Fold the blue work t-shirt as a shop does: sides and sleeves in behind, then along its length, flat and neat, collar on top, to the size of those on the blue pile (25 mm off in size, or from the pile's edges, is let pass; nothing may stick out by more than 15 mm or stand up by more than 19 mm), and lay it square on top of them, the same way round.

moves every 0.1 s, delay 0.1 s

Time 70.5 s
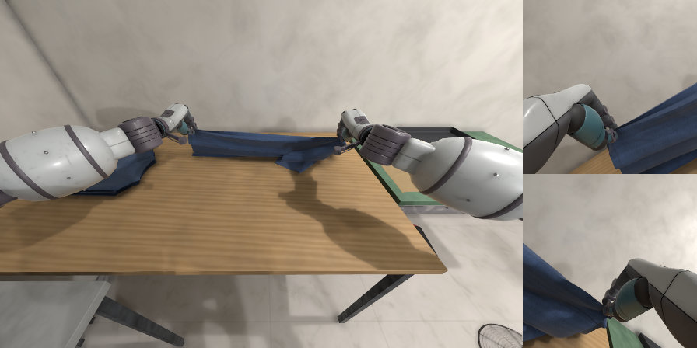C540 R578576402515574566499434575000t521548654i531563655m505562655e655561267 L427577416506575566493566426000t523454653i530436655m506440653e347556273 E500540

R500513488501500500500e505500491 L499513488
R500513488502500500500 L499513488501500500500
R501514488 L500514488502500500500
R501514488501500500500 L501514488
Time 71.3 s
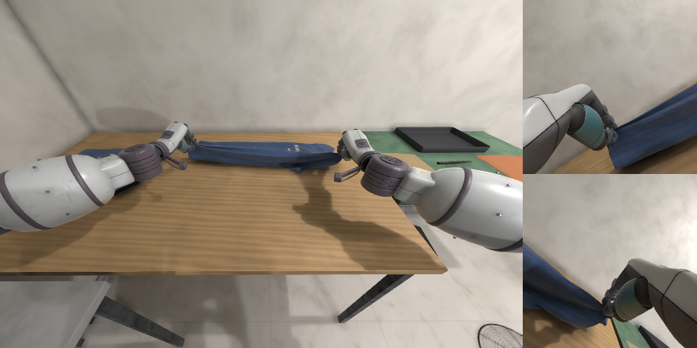C540 R578587392515571569498430572000t521547654i531563655m505562655e658564258 L427588405506571570493570429000t523454653i530436655m506440653e344563264 E500540

R500512487501500500500 L500513486
R500512487 L500511486501500500500e496501491
R500511486 L500511486
R500511486 L500511486
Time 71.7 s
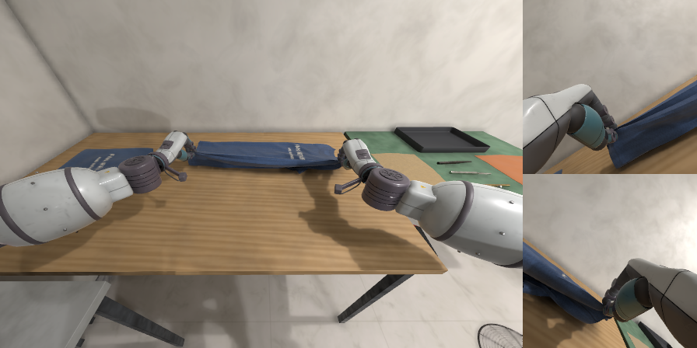C540 R578593386515570570498429571000t521547654i531563655m505562655e659566254 L427594400506570571493571430000t523454653i530436655m506440653e342565260 E500540

R500511486501500500500e504498492 L500512485
R500511485 L500510485501500500500
R501510485 L500510485
R501510485 L499510485
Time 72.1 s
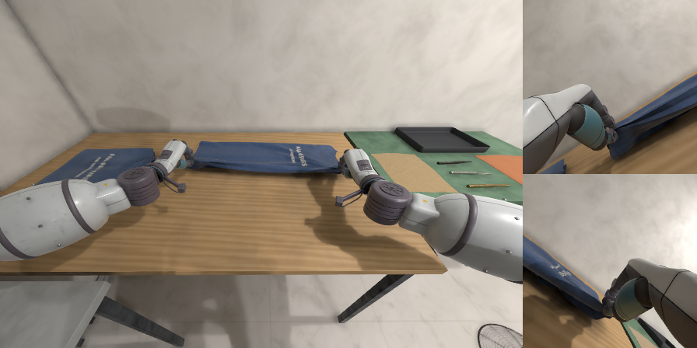C540 R578597380515569571498429570000t521547654i531563655m505562655e661566250 L427599393506570571493572431000t523454653i530436655m506440653e340566255 E500540

R500509485 L500510485
R500509486501500500500 L500509486501500500500
R500508487 L500507487
R500507489 L500507488
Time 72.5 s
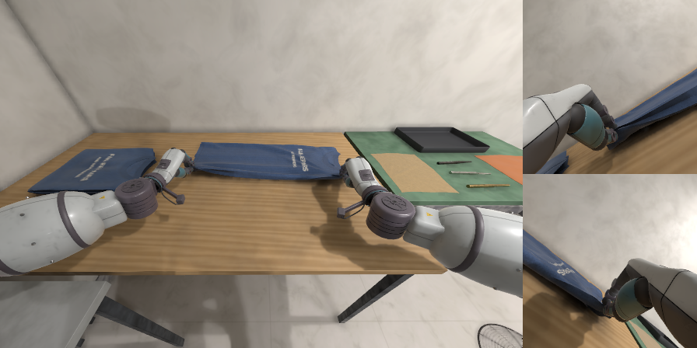C540 R578601373515568571498428569000t521547654i531563655m505562655e662566246 L427603387506569572494572431000t523454653i530436655m506440653e339568251 E500540

R500504491501500499500 L500505490501500500500
R500504493 L500504492
R500503495 L500503495e498497498
hold
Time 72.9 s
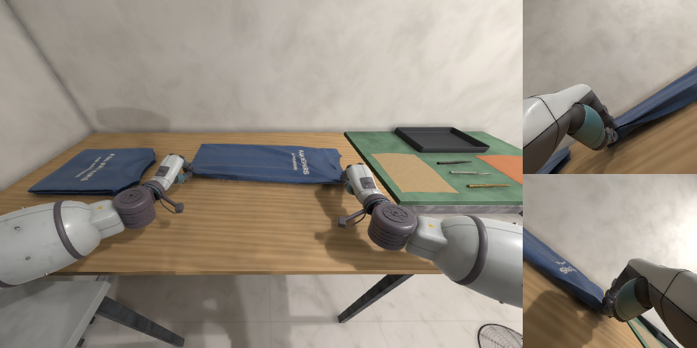C540 R578604369515567572497427569000t521547654i531563655m505562655e663566244 L427605382506568573494573432000t523454653i530436655m506440653e338568248 E500540

L500500499
R500500500
hold
hold
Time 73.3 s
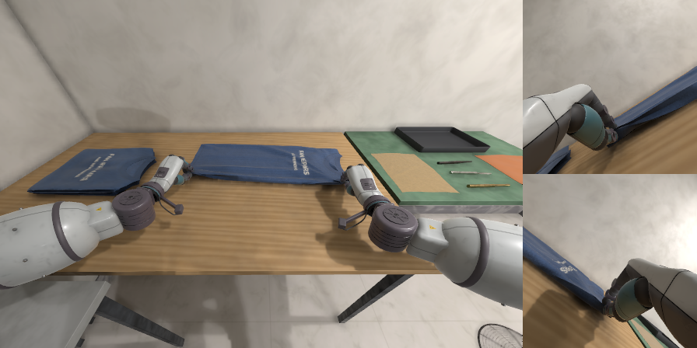C540 R578604368515567572497427569000t521547654i531563655m505562655e663566244 L427605382506568573494573432000t523454653i530436655m506440653e338567248 E500540

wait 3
Rt502516495i498491497m501496498 Lt502472489i498521491m501505497
Rt502506497i499500499m501504499 Lt500486494i499504498m500496499
Rt501493499i499513501m500513500 Lt499503499i499491500m500487501
Rt501488500i500516501m500519501 Lt498511500i499485500m500487500
Rt501486500i500518500m500515499 Lt499515501i499483500m500482502
Rt500491500i500509499m500508499 Lt499511501i499489499m500489501
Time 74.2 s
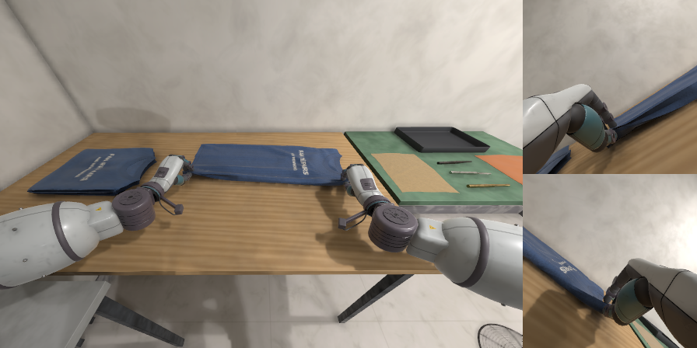C540 R578604368515568572497427569009t521543653i530572656m506573655e663566244 L427605382506568573494573432006t522455652i530429655m506429653e338567248 E500540

Rt500497500i500503499m500502499 L500501500t500504500i499496499m500494501
Li500501499
Lt500499500
R500500499t500501500
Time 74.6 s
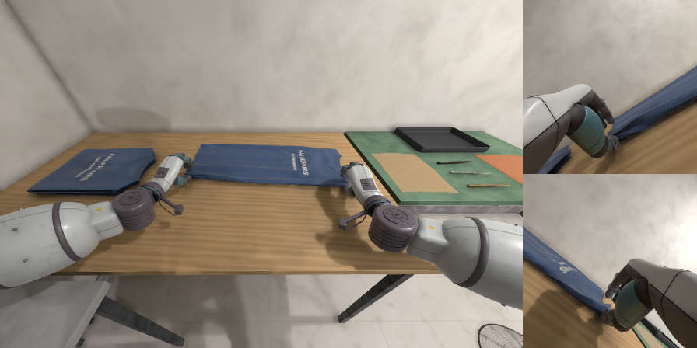C540 R578604368515568572497427569026t521535653i530581655m506581654e663566244 L427605382506568573494573432026t521465653i530419655m506419654e338567248 E500540

L500500499
hold
R500501500
hold
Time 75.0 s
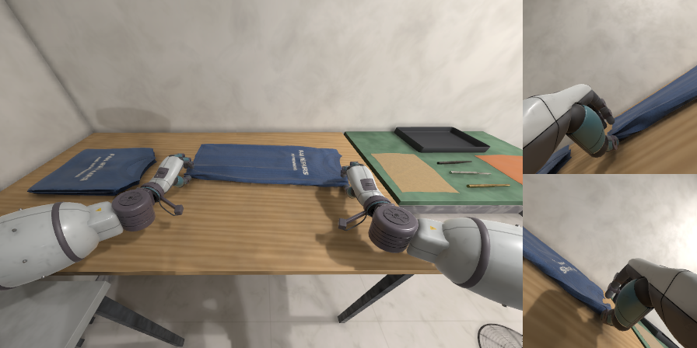C540 R578604368515567572497427569025t521535653i530581655m506581654e663566244 L427605381506568573494573432025t521465653i530419655m506419654e338567248 E500540

R500500499
R500500499 L500500499
R500500498 L500500497
R500500494 L500500494
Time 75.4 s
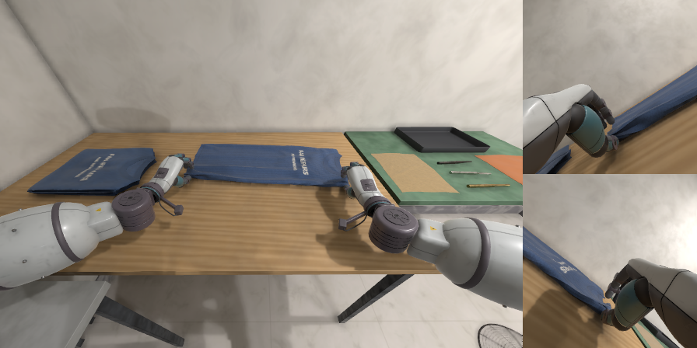C540 R578604368515568572497427569025t521535653i530581655m506581654e663566243 L427605381506568573494573432025t521465653i530419655m506419654e337567248 E500540

R500499490 L500499490
R500499485 L500498486
R500498482e505491491 L500498482
R501496480e506489489 L500497479
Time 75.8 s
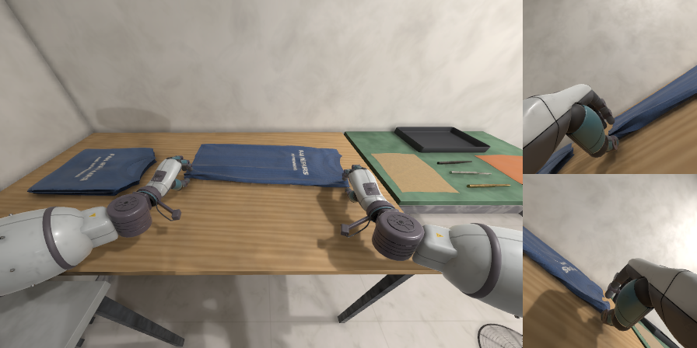C540 R578604363515568572497427569025t521535653i530581655m506581654e664565241 L427605376506568573494573432025t521465653i530419655m506419654e336566245 E500540

R500493479499500501500e506487489 L500493479499500500500
R500488479497500501500 L500488480497500500500
R500482482496500500500 L500482482496500500500
R500479485495501500500 L500478485495500500500
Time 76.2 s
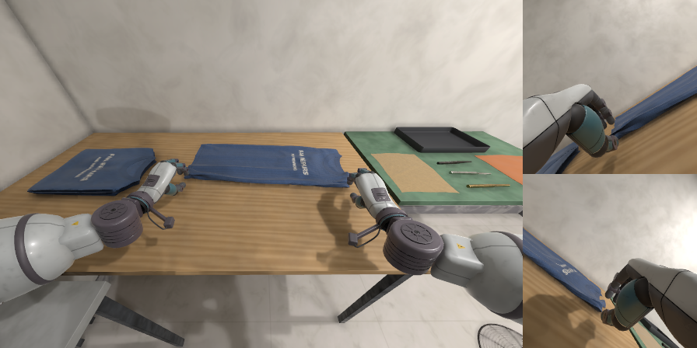C540 R578600354515569571498429570025t521535653i530581655m506581654e667559236 L427601367506570571494571430025t521465653i530419655m506419654e334562240 E500540

R500477490494501500500 L500477489494500500500
R500477496494501500500 L500478495493500501500
R500477500493501501500 L500478499493500501500
R500477502493500501500 L501477501493500500500
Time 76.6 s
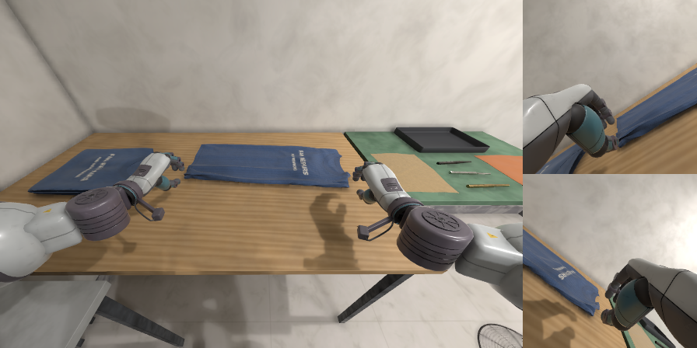C540 R578590350516575564499435576025t521535653i530581655m506581654e668553234 L427592363505576565493565424025t521465653i530419655m506419654e332555237 E500540

R500476502493500501500 L500476501493500501500
R500476502493501501500 L500476500493500501500e500486506
R500476502492501500500 L500475500492500501500e500486507
R501475503491501500500 L500474500491500501500
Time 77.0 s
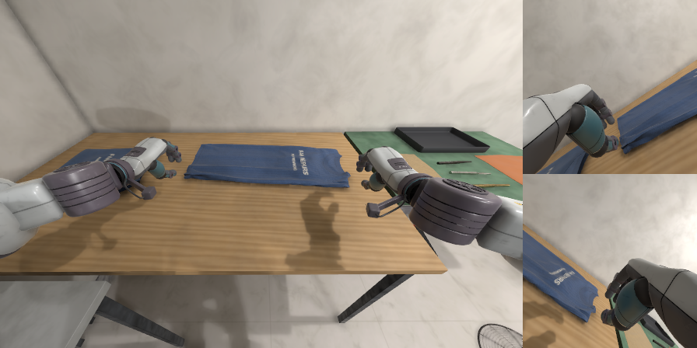C540 R578580350515582555500444583025t521535653i530581655m506581654e669550235 L427582363505583556493556418025t521465653i530419655m506419654e331550239 E500540

R500475503492500501500 L500476500491499500500
R499478502493500501500 L500479500492499500500
R500482502494500500500 L500482500494500501500
R500487502495500500500 L500486500496500501500
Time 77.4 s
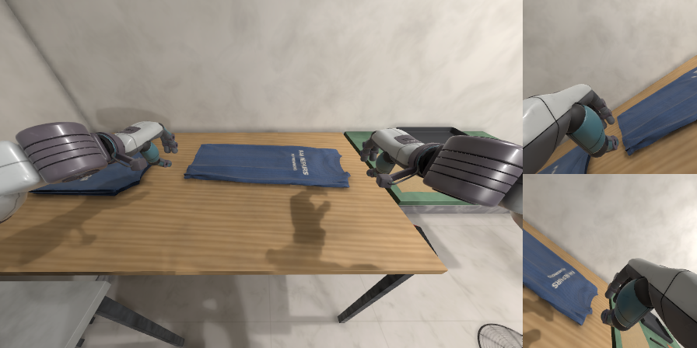C540 R578571350514588545501454589025t521535653i530581655m506581654e668547240 L427572362504589546493546411025t521465653i530419655m506419654e332546243 E500540

R500491501497501500500 L500492500497500500500
L500496500
hold
hold
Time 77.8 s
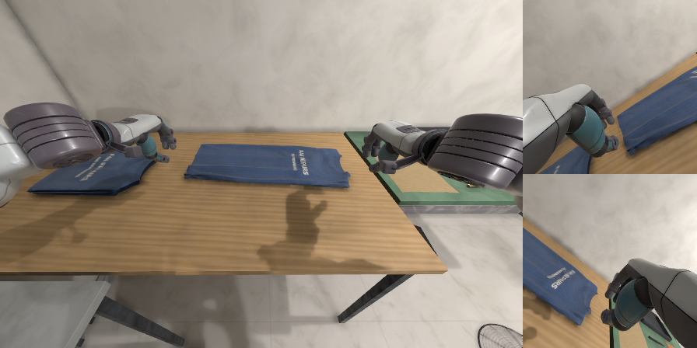C540 R578568351515590542502458591025t521535653i530581655m506581654e667547242 L427569362503591542493542410025t521465653i530419655m506419654e332545244 E500540

hold
R501501504499500501500t500497500i500503500m500503500e500497501 L501501504499500500500t500504500i500497500m500496500
R501502509497500501500t500493500i500506500m500506500 L501502508498500500500t500507500i500493500m500493500
R501504514496500501500t500490500i500509500m500509500 L501504513496500501500t500510500i500490500m500490500
R502506519495500502500t500489500i500511500m500511500 L500506517495500501500t500511500i500489500m500489500
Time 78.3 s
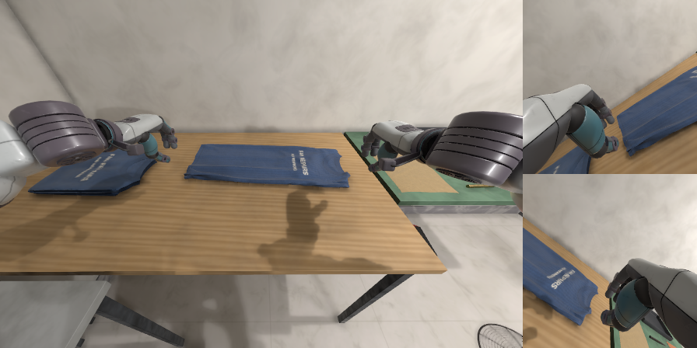C540 R578568352514591540502459591030t521533653i530583655m506584654e667547244 L427569364503591541493541409031t521468653i530416654m506416654e333546246 E500540

R503508522494500503500t500489500i500511500m500511500 L501507520494500500500t500511500i500489500m500489500
R503509524494501503500t500489500i500511500m500511500 L501508521493499500500t500512500i500489500m500489500
R502510524494501503500t500489500i500511500m500511500 L502510521493499501500t500512500i500489500m500489500
R502512524494500503500 L502511521493500501500t500510500i500491500m500491500
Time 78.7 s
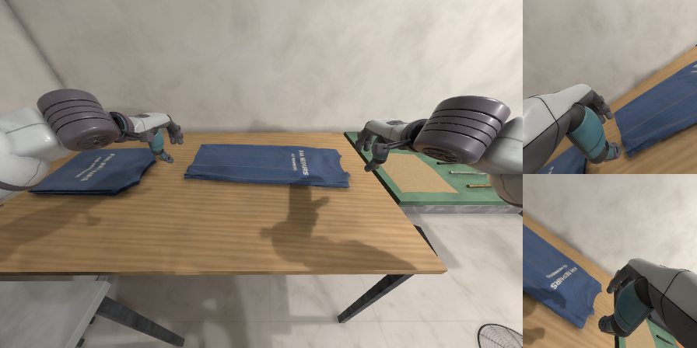C540 R579572361511594532504468595056t521520654i530597655m506597654e664549250 L428572371503595532493532406058t521481653i530403655m506403654e336548255 E500540

R503513523493500503500e493503516 L501512520493500501500i500494500e510501521
R503513522493501503500 L501513519493500501500
R502513521494501502500 L501513518493500501500
R502515521494500502500 L501515517493500500500
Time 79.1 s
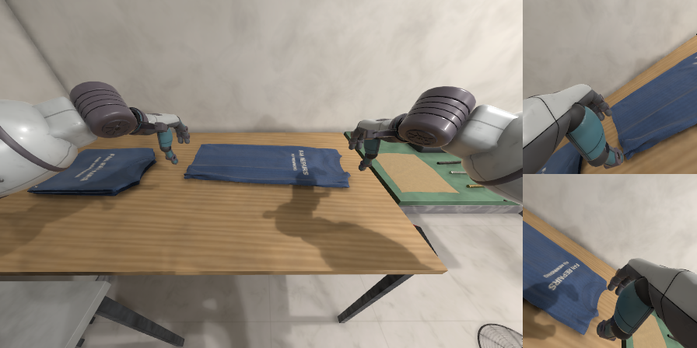C540 R580577371507597521506478597071t521513654i530604655m505604654e661551258 L428578380501598522493522403076t521490653i530394655m506394654e341549265 E500540

R503516520494500502500 L501517517494500500500
R503517520495500502500 L501518516495500501500
R503519519495500502500 L500519515495500501500
R502520518495500502500 L501520514495500500500
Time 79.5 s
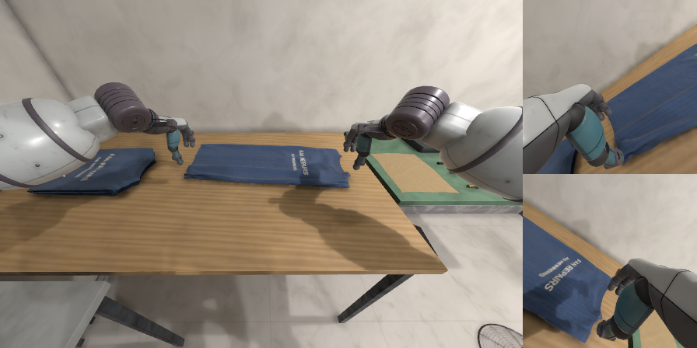C540 R581584379503599512506488599071t521512653i530604655m505604654e657555265 L428585386501599512493512401076t521491653i530394655m506394654e346551272 E500540

R502519516496501502500 L501520513496499500500
R502518514496500501500e493504510 L501518510496500501500
R502514510497500501500e495500508 L500514507497500501500
R501509506498500501500e497503504 L500509505498500500500
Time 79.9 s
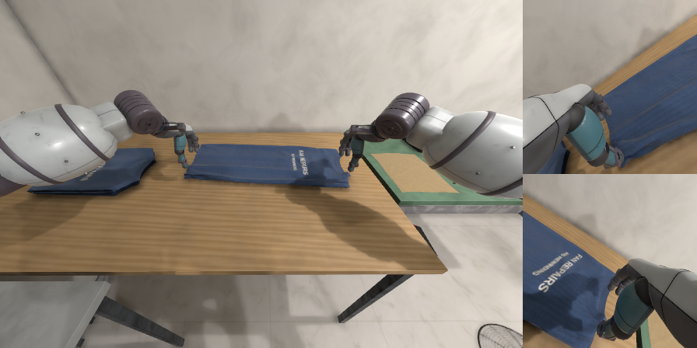C540 R582593386501600504507496600071t521512653i530604655m505604654e653558270 L429594392500600504493504400076t521491653i530394655m506394654e350555278 E500540

R500504503e498501503 L500505502
Re500500500
hold
hold
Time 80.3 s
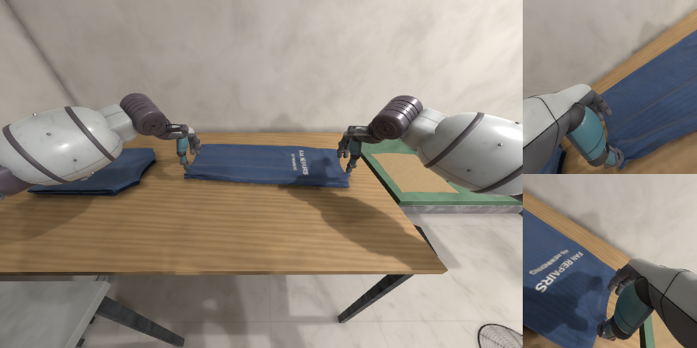C540 R582595388500600502507498600071t521512653i530604655m505604654e652558271 L429596393500600502493502400076t521491653i530394655m506394654e351555279 E500540

R500502500 L500501501
R499504500 L500503502
R498506500499500500500 L500506503499500500500
R498508499498500500500 L501508504498500500500
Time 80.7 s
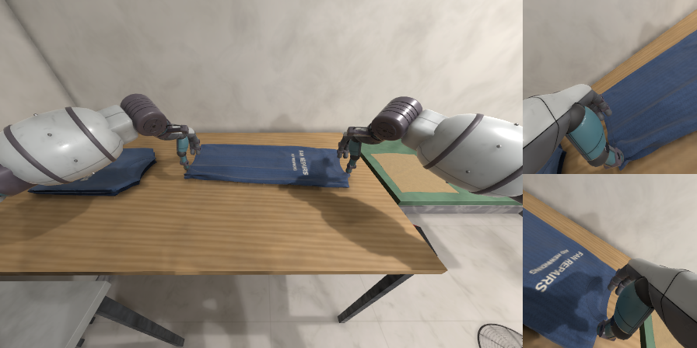C540 R582596388500600502507498600071t521512653i530604655m505604654e652559271 L429597393500600502493502400076t521491653i530394655m506394654e351556279 E500540

R498510500498500500500 L501509504498500500500e503499504
R498511500498500500500 L501509503
R499511500 L500509501499500500500
R500511500 L500511500
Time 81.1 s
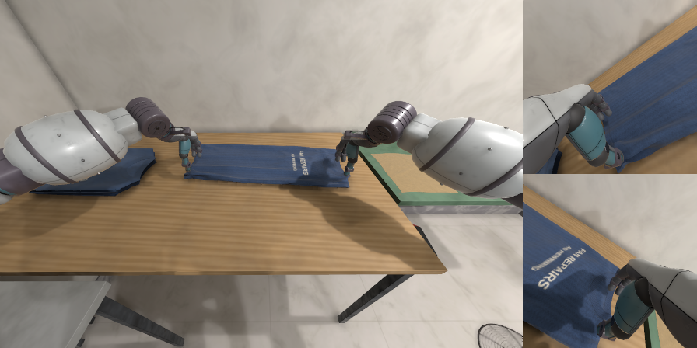C540 R581600388500600500507501600071t521512653i530604655m505604654e651560272 L429601395500600500493500400076t521491653i530394655m506394654e353556281 E500540

R500511500 L500511500
R500511500 L500511500
R500512500 L500512500
R500513500 L500512500
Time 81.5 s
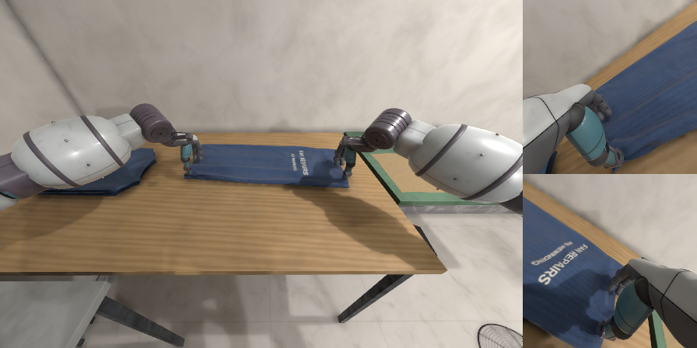C540 R581605388500600499507501600071t521512653i530604655m505604654e651562272 L429606395500600499493499400076t521491653i530394655m506394654e353558281 E500540

R500511500 L500509500
R500507500 L499506500
L499504500t501500500
hold
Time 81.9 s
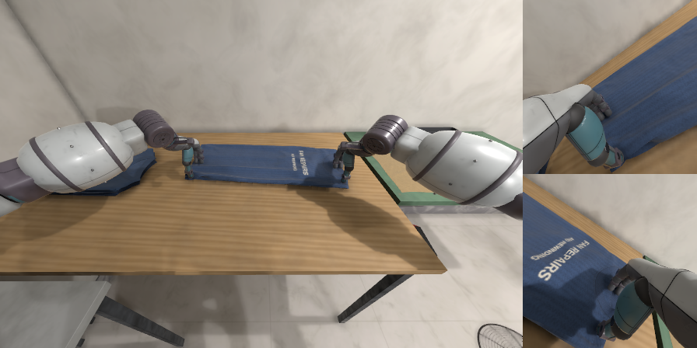C540 R581609388500600499507501600072t521512653i530604655m505604654e651564272 L429609395500600499493499400077t521491653i530394655m506394654e353560281 E500540

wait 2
Rt501499499
Lm500499500
L500502500501500500500
R499503499501500500500 L500503500502500500500
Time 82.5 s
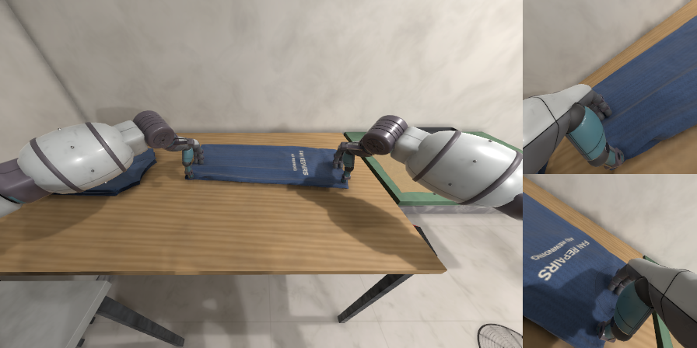C540 R581609388500600499507501600072t521512653i530604655m505604654e651564272 L429610395500600499493499400077t521491653i530394655m506394654e353560281 E500540

hold
R500502500t501500501i500500499
hold
hold
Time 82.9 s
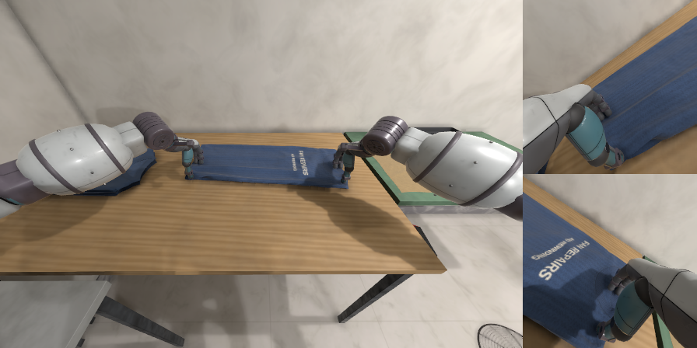C540 R581609388500600500507500600072t522512653i530604654m505604654e651564271 L429610395500600500493500400077t521491653i530394655m506393654e353560280 E500540

Ri500500501
Rt500498500i500501500m500501500 Lt500502500i500498500m500498500
R499503499t500494500i500505500m500505500 L500503499t500506500i500495500m499494500
R499503498t500489500i500508500m500508500 L500503498t500511500i500492500m499489500
R500503497t500484499i500511500m500511500 L500503497t500516499i500490500m499486500
R500503496t500485499 L500503496t500520499i500489500m500483500
